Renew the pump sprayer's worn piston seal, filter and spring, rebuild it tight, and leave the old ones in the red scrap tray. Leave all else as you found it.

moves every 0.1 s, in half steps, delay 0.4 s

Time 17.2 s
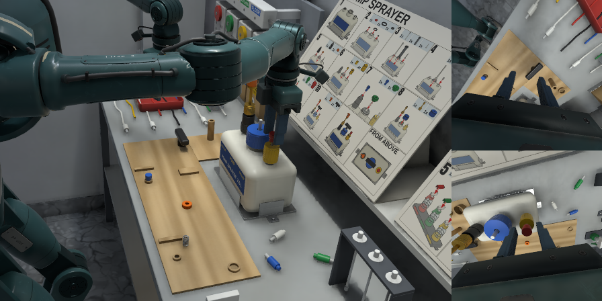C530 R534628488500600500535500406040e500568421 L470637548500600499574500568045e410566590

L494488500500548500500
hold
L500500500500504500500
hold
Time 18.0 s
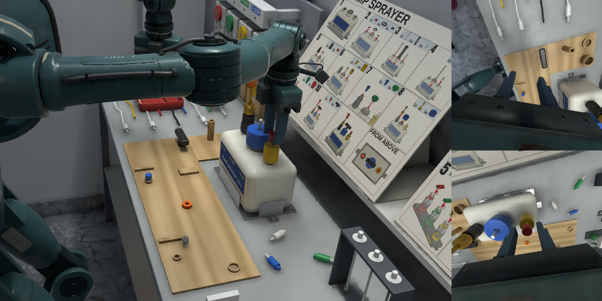C530 R534628488500600500535500406040e500568421 L466630547500600500599500485045e406564591

hold
hold
hold
hold
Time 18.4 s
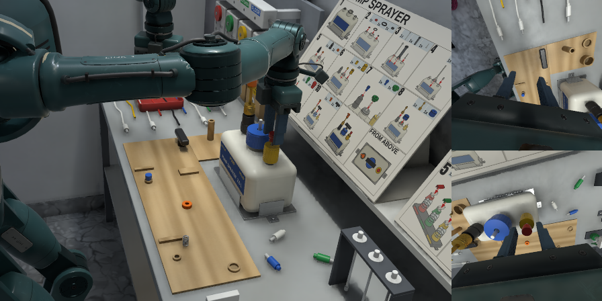C530 R534628488500600500535500406035e500568421 L466630548500600500599500486045e406564591

R500498500 L503496499
R500494500 L520484490
R500488500 L542468479
R500476500 L565450466
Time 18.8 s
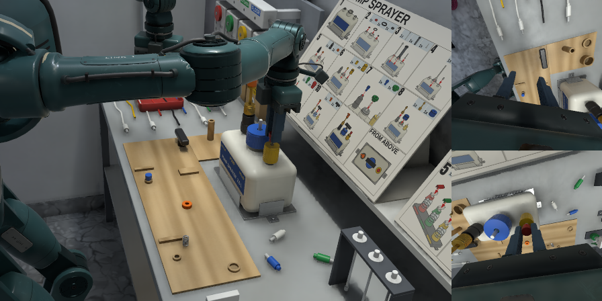C530 R534628488500600500535500406019e500568421 L466630548500600500599500486045e406564591

R499468497 L581438457
R493472485 L589436453
R486478469 L592438452e579466439
R474508444 L592438450e576466432
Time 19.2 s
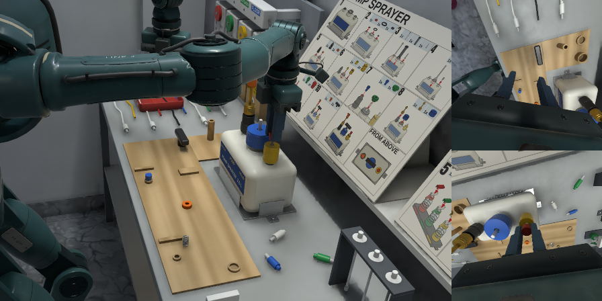C530 R534627488500600500535500406019e500568421 L472626545500600500599500486045e410562589

R460544422 L594440451e575470423
R457574412 L597444450
R458586415 L597452450
R459592419 L592470452
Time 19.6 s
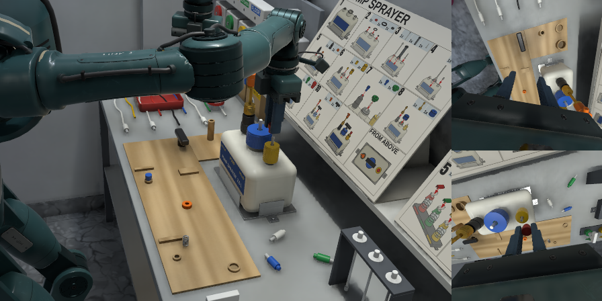C530 R532621483500600500535500406019e500564417 L492612535499600500599501486045e428556579

R461596424 L583494460
R465604432e485536448 L554532475
R471606445 L527570491
R480594467 L510598502
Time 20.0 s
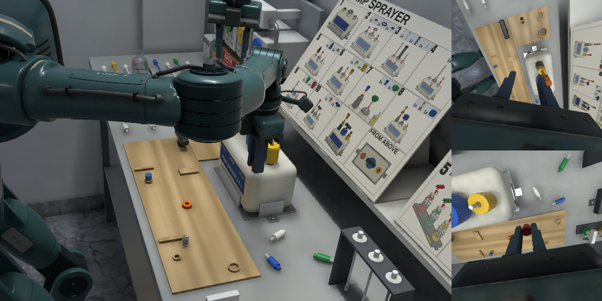C530 R523637465500600500535500406019e499569397 L512601524499600499599501486045e444551560

R493574485 L504608501e504546512
R499550496 L502592501e501536509
R500530500 L499564502
R500512500 L499532502
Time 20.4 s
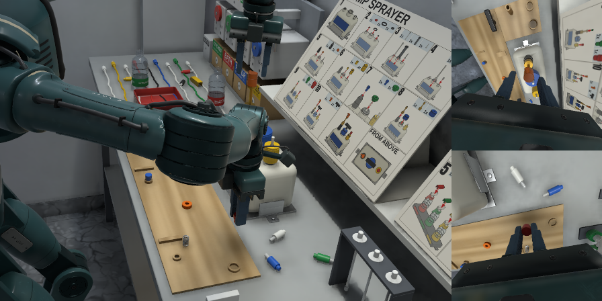C530 R516660452500600500535500406019e496577385 L522610520499600500599501486045e453556547

hold
R500500500 L500500500
hold
hold
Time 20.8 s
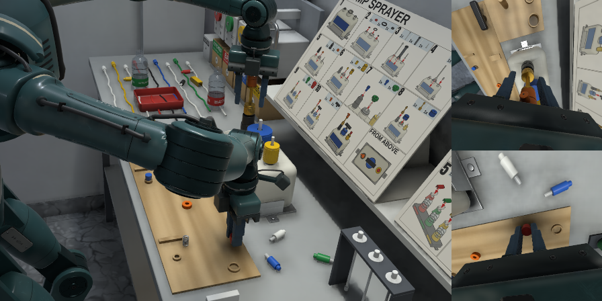C530 R516669451500600500535500406019e496583386 L522627520499600500599501486045e454565549

R500502500
R500504500
R500506500
R500506500
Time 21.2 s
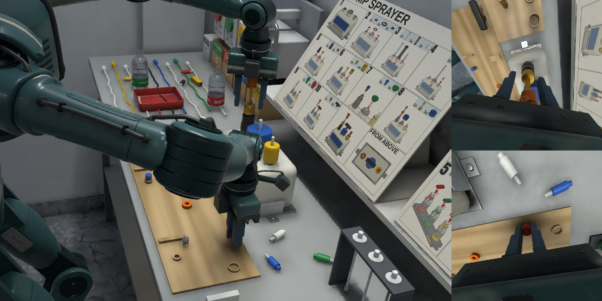C530 R516669451500600500535500406019e496583386 L522628520500600500599500486045e454565549

R500506500
R500506500
R500508500
R500500500
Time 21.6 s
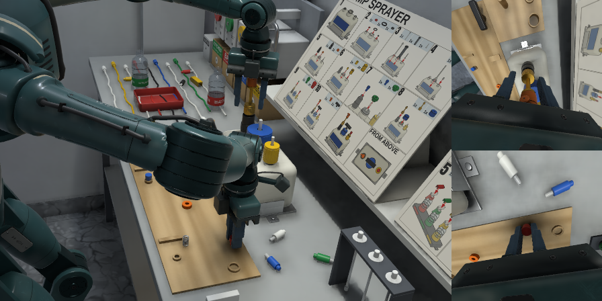C530 R516670451500600500535500406019e496583386 L522628520500600500599500486045e454565549

hold
hold
hold
hold
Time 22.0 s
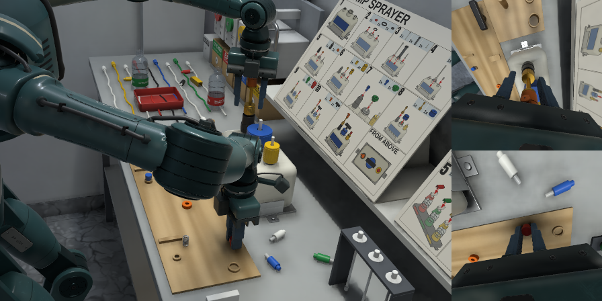C530 R516671451500600500535500406019e496584386 L522627520500600500599500486045e454565549

hold
L502500501
L504500499500500500470
hold
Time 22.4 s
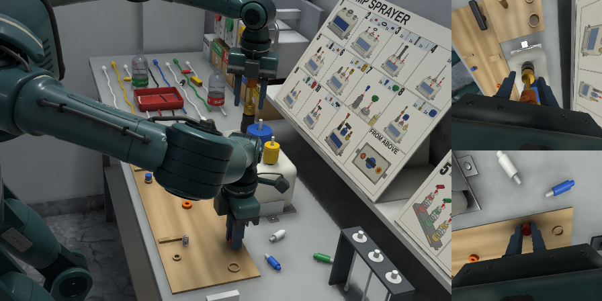C530 R516671451500600500535500406019e496584386 L522628520500600500599500486045e454565549

L502500501
hold
hold
hold
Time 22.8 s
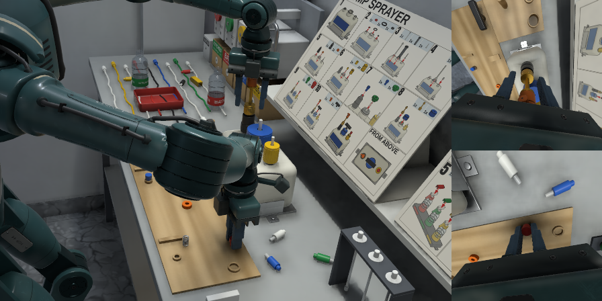C530 R516671451500600500535500406019e496584386 L523628520500600500599500486045e454565549

hold
hold
L500500500500492500500
L500500500500454500500
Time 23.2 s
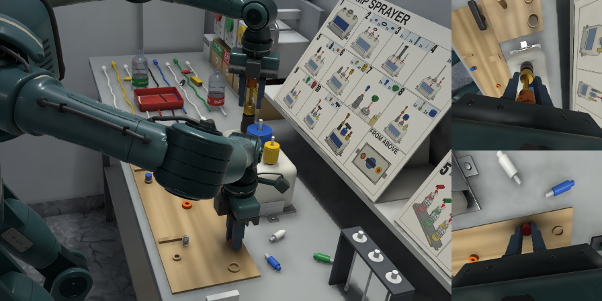C530 R516671451500600500535500406019e496584386 L523628520500600500599500486026e454566548

L500500500501412498500
L500500500501392498500e500494500
L500500500501388498500
L500500500501388498500e498488499
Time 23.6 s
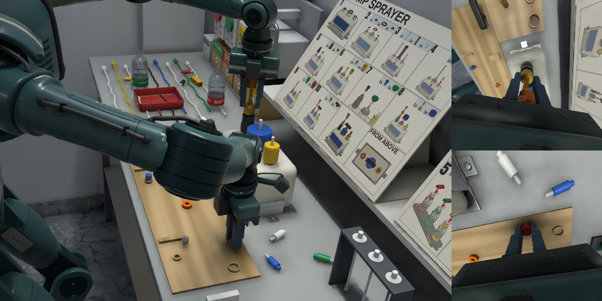C530 R516671451500600500535500406019e496584386 L523628520500600500600500492025e454566548

L500500500501388498500
L500500500501388498500
L500500500501388498500e497492501
L500500500501388498500
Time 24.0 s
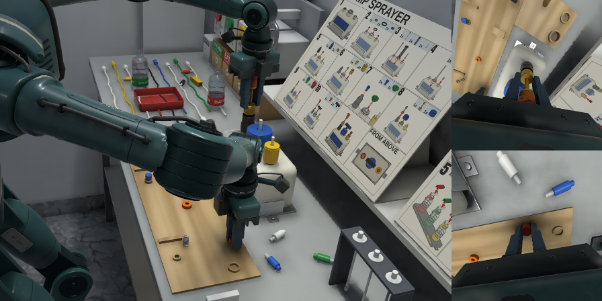C530 R516671451500600500535500406019e496584386 L523628520500600500576501565025e454565548

L500500500503388499500
L500500500502388501500e501488492
L500500500500388500500
L500500500501388498500
